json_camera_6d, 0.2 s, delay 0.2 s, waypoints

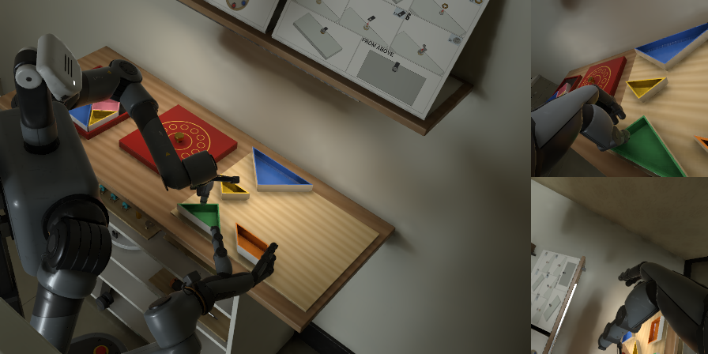R -43 127 1293, 13 -77 62, 91 34 24, 96, tips 17 -13 122, 29 106 123, 6 107 125, -18 107 121. L -171 53 1825, -11 75 66, 8 66 -74, 20, tips 17 -28 123, 25 -65 125, 6 -65 124, -13 -40 67. Base. Camera 1399, 12 -71 -69
{"right": {"position": [-0.043, 0.127, 1.293], "rotation": [0.403, -0.535, -0.743, 0.907, 0.345, 0.243], "gripper": 0.096, "thumb": [0.017, -0.013, 0.122], "index": [0.029, 0.106, 0.123], "middle": [0.006, 0.107, 0.125], "ring": [-0.018, 0.107, 0.121]}, "left": {"position": [-0.171, 0.053, 1.825], "rotation": [0.991, 0.026, 0.133, 0.083, 0.664, -0.743], "gripper": 0.020, "thumb": [0.017, -0.028, 0.123], "index": [0.025, -0.065, 0.125], "middle": [0.006, -0.065, 0.124], "ring": [-0.013, -0.040, 0.067]}, "base": [0.000, 0.000, 0.000]}

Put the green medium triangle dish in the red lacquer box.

{"right": {"position": [-0.043, 0.127, 1.292], "rotation": [0.403, -0.535, -0.743, 0.907, 0.345, 0.243], "gripper": 0.096, "thumb": [0.017, -0.013, 0.122], "index": [0.029, 0.106, 0.124], "middle": [0.006, 0.107, 0.125], "ring": [-0.018, 0.107, 0.121]}, "left": {"position": [-0.176, 0.074, 1.848], "rotation": [0.991, 0.023, 0.129, 0.081, 0.665, -0.743], "gripper": 0.020, "thumb": [0.017, -0.028, 0.123], "index": [0.025, -0.066, 0.125], "middle": [0.006, -0.065, 0.124], "ring": [-0.013, -0.041, 0.066]}, "base": [0.000, 0.000, 0.001]}
